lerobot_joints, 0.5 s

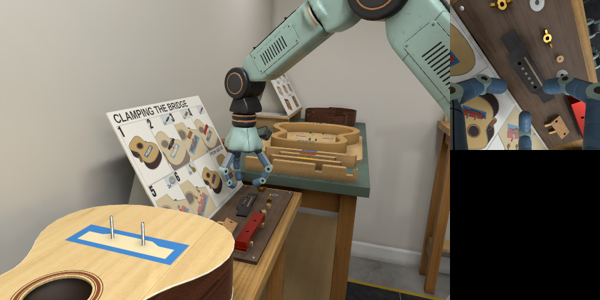R joints 21 24 92 5 55 -148, 472 -187 55, -1 0 -100, -55 83 1, 52, tips 0 -34 135, 29 17 135, -29 17 135. Torso joints 154. Base. Camera 225 628 354, 33 -91 -24, -94 -35 2
{"j1.pos": 21.4, "j2.pos": 23.7, "j3.pos": 91.5, "j4.pos": 5.1, "j5.pos": 54.7, "j6.pos": -147.5, "grip.pos": 36, "thumb_x.pos": 0.0, "thumb_y.pos": -33.9, "thumb_z.pos": 135.0, "index_x.pos": 29.0, "index_y.pos": 16.6, "index_z.pos": 135.2, "middle_x.pos": -29.4, "middle_y.pos": 16.8, "middle_z.pos": 135.0, "t1.pos": 153.9, "forward.pos": 0.0, "left.pos": 0.0, "turn_left.pos": 0.0}

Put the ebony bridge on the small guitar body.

{"j1.pos": 21.4, "j2.pos": 25.1, "j3.pos": 92.1, "j4.pos": 5.2, "j5.pos": 52.7, "j6.pos": -149.1, "grip.pos": 36, "thumb_x.pos": 0.0, "thumb_y.pos": -33.4, "thumb_z.pos": 135.4, "index_x.pos": 28.7, "index_y.pos": 17.1, "index_z.pos": 135.2, "middle_x.pos": -29.4, "middle_y.pos": 16.7, "middle_z.pos": 135.1, "t1.pos": 153.9, "forward.pos": -0.1, "left.pos": 0.0, "turn_left.pos": 0.0}
